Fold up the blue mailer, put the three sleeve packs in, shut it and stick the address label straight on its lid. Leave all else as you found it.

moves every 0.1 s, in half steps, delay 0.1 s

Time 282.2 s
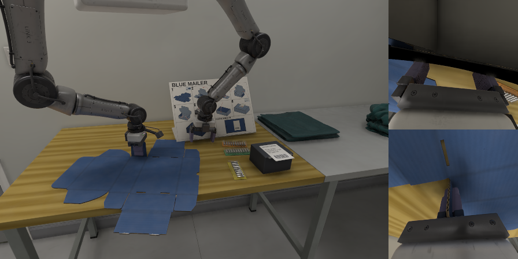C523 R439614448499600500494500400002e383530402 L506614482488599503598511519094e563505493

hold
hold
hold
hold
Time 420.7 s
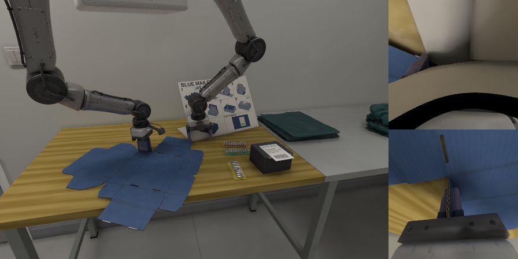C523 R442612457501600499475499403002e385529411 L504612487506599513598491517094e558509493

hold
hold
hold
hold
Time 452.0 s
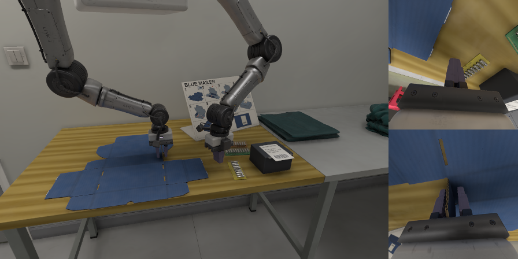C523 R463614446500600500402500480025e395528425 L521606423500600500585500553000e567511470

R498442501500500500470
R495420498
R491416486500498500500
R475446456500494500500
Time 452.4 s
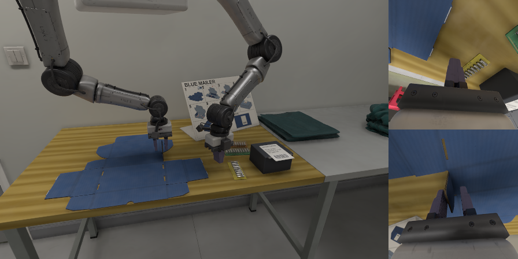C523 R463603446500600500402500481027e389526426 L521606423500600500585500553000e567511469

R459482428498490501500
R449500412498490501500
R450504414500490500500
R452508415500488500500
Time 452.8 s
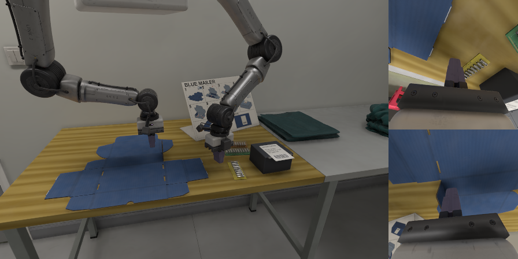C523 R455596432500600499403500475000e378526418 L521606423500600499585500553000e567511469

R455510412500488500500e454492438
R457510411500488500500
R459514411500488500500
R463518409500488500500
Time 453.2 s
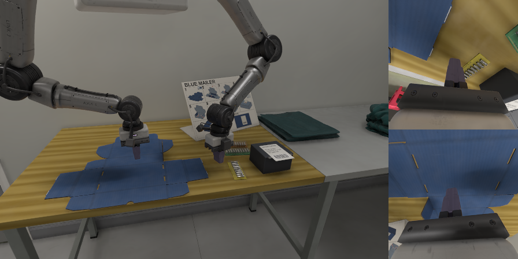C523 R445598413500600499406500466000e368525404 L521606423500600500585500553000e567511469

R467518408500488500500
R467520410500488500500
R467522410500488500500
R469522407500488500500
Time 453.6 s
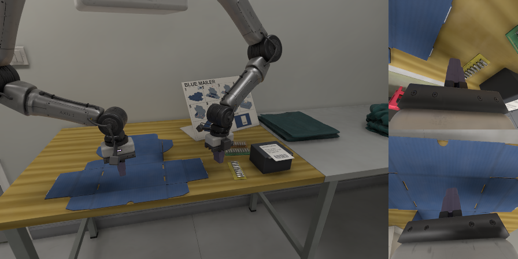C523 R437602393501600500409500458000e362522388 L521606423500600500585500553000e567511469

R469520409500488500500e488484445
R471518415500488500500e490486455
R476516428500490500500e494486460
R487510458e499492473
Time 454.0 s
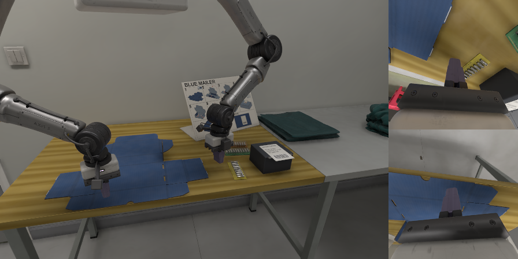C523 R430606374501600500414500449000e359519375 L521607423500600500585500553000e567511469

R495504487e499498492
hold
hold
B500500499
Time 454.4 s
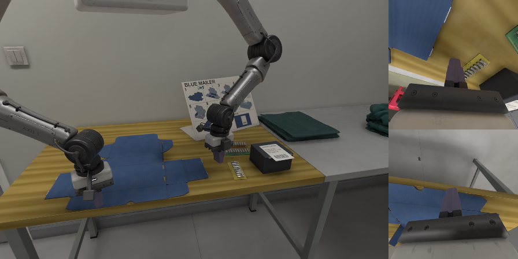C523 R428607368501600500415500447000e359518372 L521607423500600500585500553000e567511469

B499497490
B497493475
B496488459
B495484446
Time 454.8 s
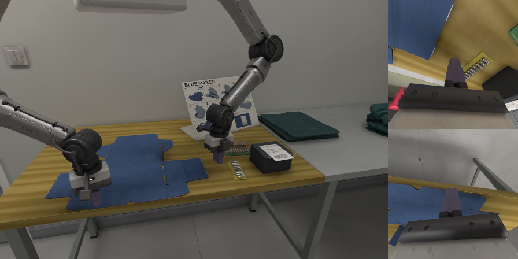C523 R425607369501600500413500451000e356518375 L520606421500600500587500550000e567511465

B494481437
B495480435
B497481438
B498484446
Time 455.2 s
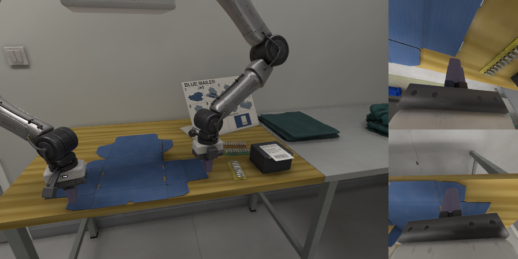C523 R405607373500600500406500467000e339518392 L507607407500600500594500533000e562511442

B499488459
B500493475
hold
hold
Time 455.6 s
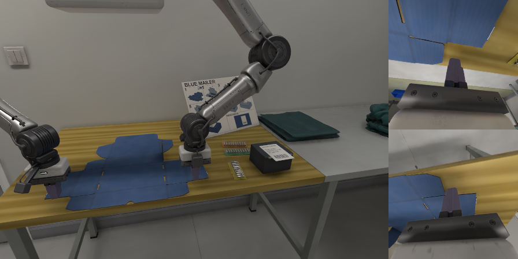C523 R392607377500600499402500480000e329518404 L498607397500600500598500521000e557511425

hold
hold
hold
hold
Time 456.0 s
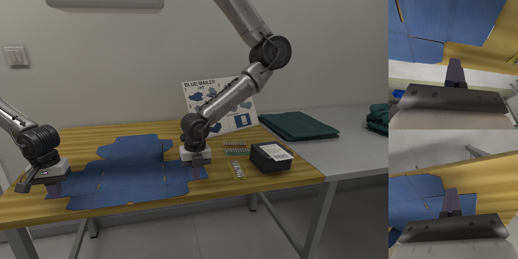C523 R393607377500600499402500479000e329518404 L499607397500600500598500521000e557511425

hold
Re496496483
Re491490458
Re490486444
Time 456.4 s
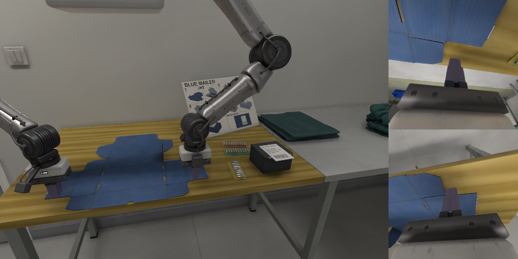C523 R393607377501600499402500479000e329517403 L498607397500600500598500521000e557511425

Re493486441
Re497486443
Re500484443
Re502484443
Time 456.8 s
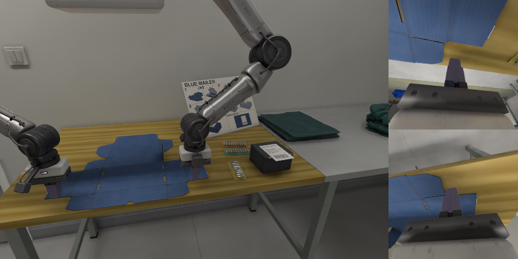C523 R393607377500600499402500480000e327514390 L498606397500600500598500521000e557511425

Re505486444
Re509486445
Re511486447
Re515486449
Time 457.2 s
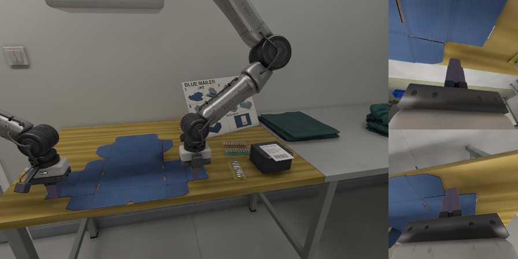C523 R393607377501600499402500480000e328511378 L498606397500600500598500521000e557511425

Re512490461
hold
hold
R508514506501500502500 L493516504
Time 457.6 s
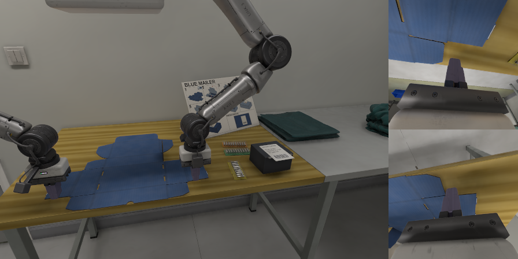C523 R393607377501600499402500480000e330509370 L498607397500600500598500521000e557511425

R515528506 L487532506500502500500
R515534506 L488538505
R508536504 L491538502
R506530501 L494530499
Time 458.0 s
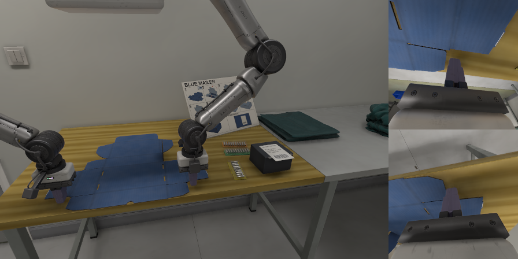C523 R396613378500600500402500480000e334512371 L496613398500600500598500520000e554514425

R504520502 L496520501
L498510501
hold
hold
R513502503 L489502499
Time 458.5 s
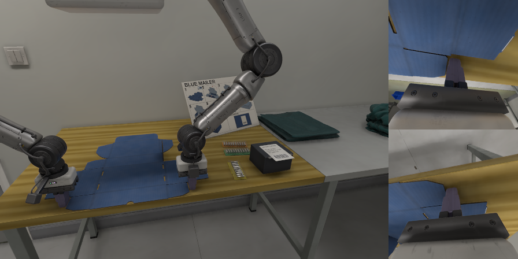C523 R396616378500600500402500480000e337514372 L496616398500600500598500520000e551516424

R519498505 L479498497500500500500
R522484505502500499500 L477486498
R515468503 L482468497
R521460503 L479460494
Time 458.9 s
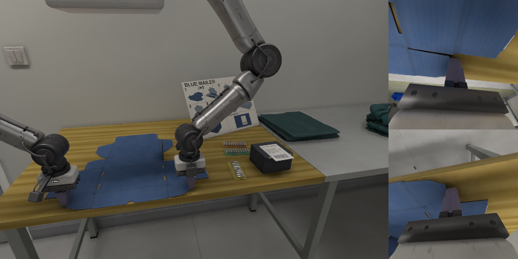C523 R397614378498600500402498480000e338515372 L494615398502600501598498520000e550516424

R524462504 L476460494
R525466505 L476466494
R521476503 L482476494
R493500498 L507498499
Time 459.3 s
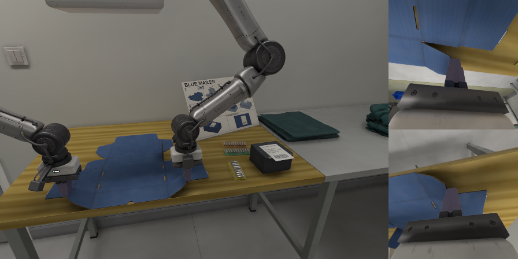C523 R400607379498600500402498480000e335512370 L491607397501600500598499520000e553515424

R468524493 L532522504
R468546493 L531546506
R489556499 L511556504
R511536504 L489536499
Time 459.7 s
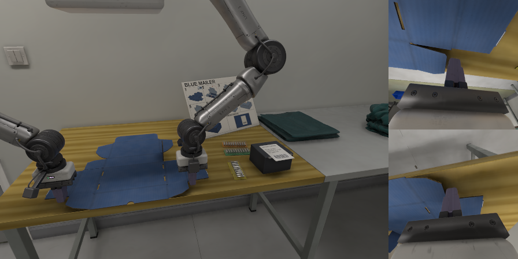C523 R396613378500600500402500480000e334512371 L496613398500600500598500520000e554514424

R525506505 L475506495
R525480502 L476482494
R525464502 L474464493
R535458505 L465456492
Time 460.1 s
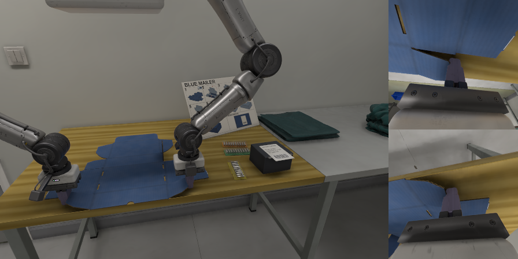C523 R398613379499600500402499480000e338514372 L493614398501600500598499520000e550516424

R542458507 L455456490
R552460509 L449462488
R560466510 L442468486
R560476513 L440476487
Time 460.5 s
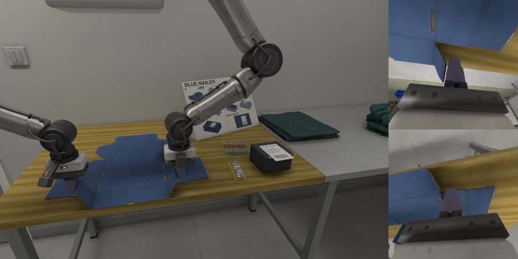C523 R407604380500600500402500480000e338514370 L484604396500600500598500520000e551516422

R559482511 L440482487
R559498511 L440498487
R559514511 L443514488
R551530512 L448528491
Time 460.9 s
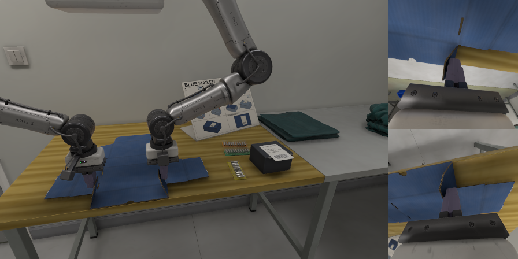C523 R420602383500600500402500480000e347518370 L471602393500600500598500520000e542521419

R545540510 L455540493
R533548509 L465548492
R524550506 L478550495
R510532502 L489532499
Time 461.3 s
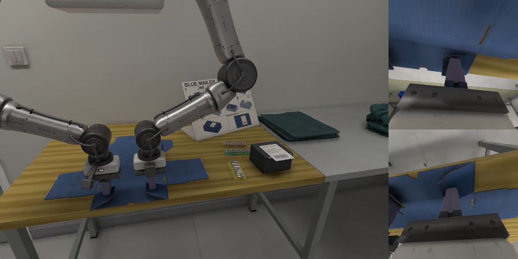C523 R429612385500600500402500480000e359524372 L463612391500600500598500520000e531526416

R503510500
hold
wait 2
R508476501 L493476498
R514448501 L486448496
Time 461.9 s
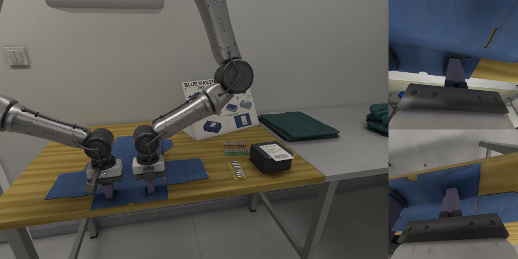C523 R430613385499600500402500480000e361525373 L462613391500600500598500520000e528527416

R510428509 L487428506
R498426523 L491428523
R477454545 L491456549
R458488559 L488492570
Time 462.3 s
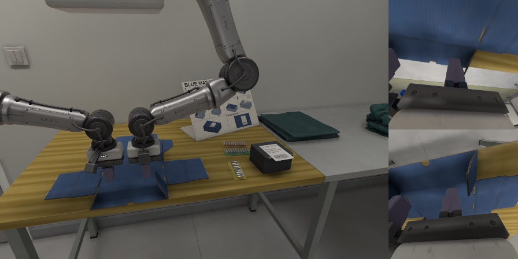C523 R431599388500600500402500480000e358523371 L459599394500600500598500520000e532525416

R444504570 L485510585
R438508575 L483514589
R434512571 L484516591
R431516565 L484520591
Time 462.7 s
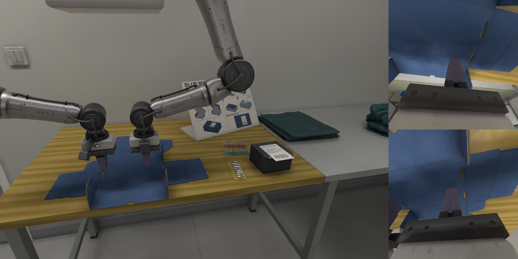C523 R419600404500600500402500480000e349523378 L456601412500600500598500520000e532527425

R429520559 L485524588
R428522554 L486528587
R426524551 L486532584
R426524551 L487534578
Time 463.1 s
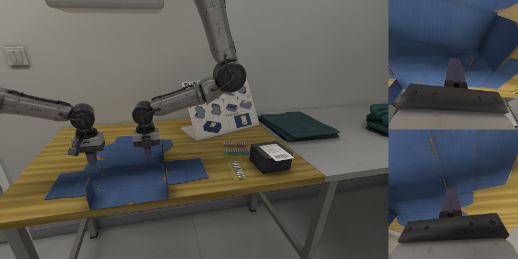C523 R403604416500600500402500480000e338520386 L452607432500600500598500520000e528528436

R424526550 L491538555
R430528547 L496538529
R448536535 L499530508
R474542522 L500520503
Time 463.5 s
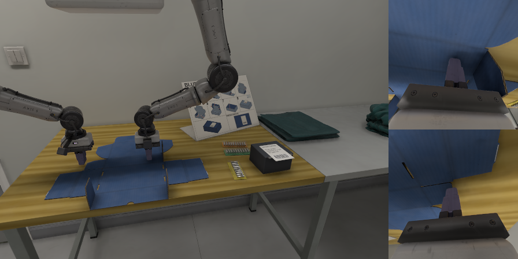C523 R388610427500600500402500480000e330517393 L451615442500600500598500520000e523530442

R495532509 L502514499
R503518503 L502518499
R510508502 L502520499
R518498503
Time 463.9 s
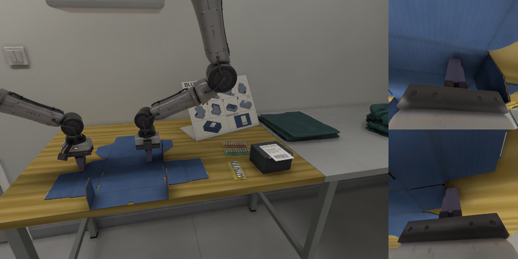C523 R386616429500600500402500480000e332518396 L451616442500600500598500520000e522530442

R515484503
R518468503
R522460505
R525460505
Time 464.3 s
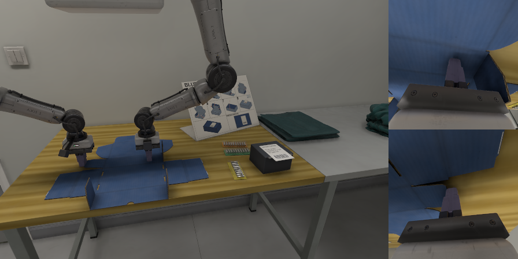C523 R387612429498600500402498480000e331518396 L451616442500600500598500520000e522530442

R528466505
R522476505
R496498498
R471522493
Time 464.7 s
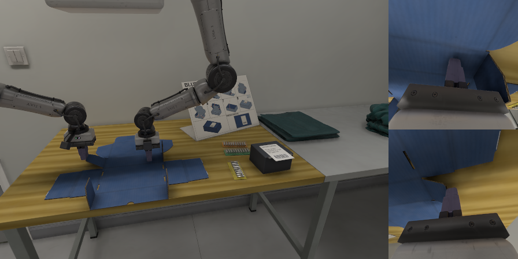C523 R390606430499600500402499480000e330517395 L451616442500600500598500520000e522530442

R469544494
R486554499
R513536503
R524506504
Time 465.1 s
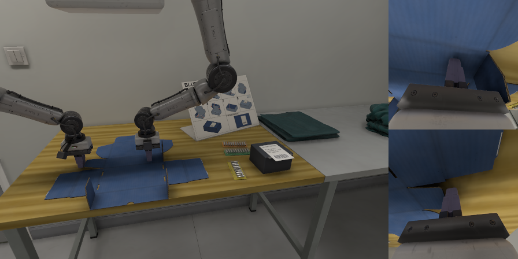C523 R386616429500600500402500480000e330518396 L451616442500600500598500520000e522530442

R521480503
R525464505e501498492
R534456506
R543456508
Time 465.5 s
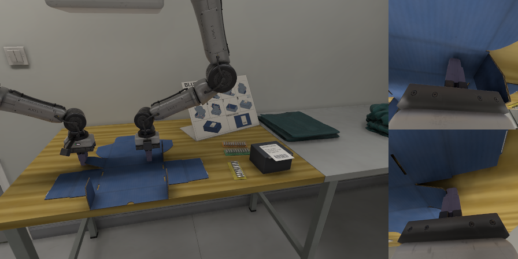C523 R389611430499600500402499480000e332519396 L451616442500600500598500520000e522530442

R553460511
R559466511
R560476513
R557482512500500500500
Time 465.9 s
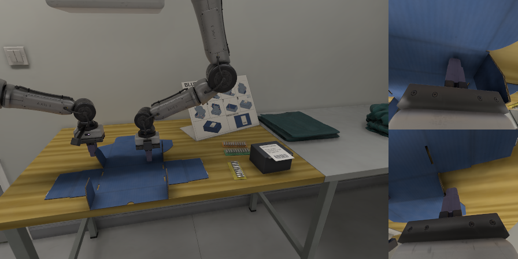C523 R400603432500600500402500480000e335520396 L451616442500600500598500520000e522530442

R557498512
R556514511
R550528510
R543538508
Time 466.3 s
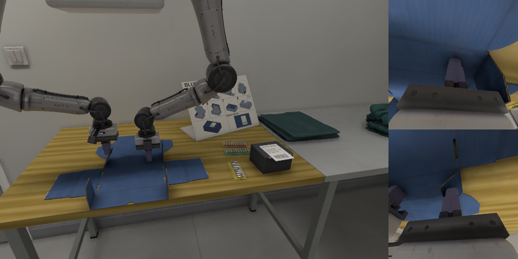C523 R413604434500600500402500480000e345526399 L451616442500600500598500520000e522530442

R532548507
R521550506
R508532504
hold
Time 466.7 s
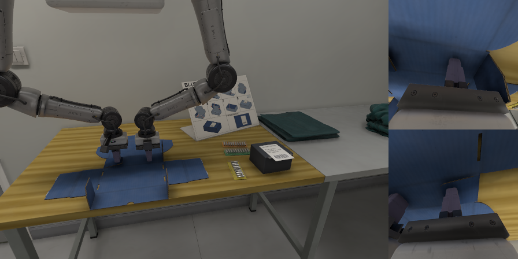C523 R420614436500600500402500480000e355530402 L451616442500600500598500520000e522530442

hold
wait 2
R504476502 L496476498
R510446500 L492436496
R512428490 L494414487
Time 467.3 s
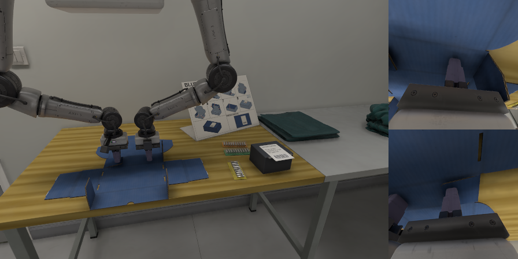C523 R420612436500600500402500480000e355530402 L450614442500600500598500520000e523530443

R508428475500504500540 L501420476500500500540
R494448458500522500540 L500454466500500500540
R478474445498542501540 L498490463500500500540
R469488437498554501540 L494508461500500500540
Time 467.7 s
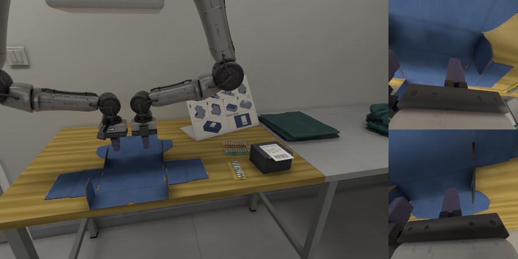C523 R421598431500600501401500487000e350528399 L450599438500600500598500520000e527528441

R471490431500560500540 L494512461500500500540
R480492429500562500540 L491516464500500500540
R488496432500560500540 L485518466500500500540
R496498433500560500540 L480522470500500500540
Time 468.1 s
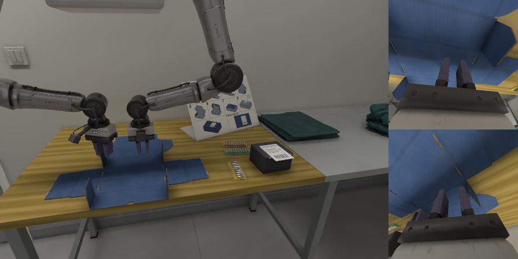C523 R416595417500600500405500531030e340524398 L448601429500600500598500520023e525529436

R501498432500562500540 L479524471500500500540
R503498432498562501540 L479526471500500500540
R502500433498560501537e500500497 L477526475500500500540
R502500431500560500500 L478526477500500500535
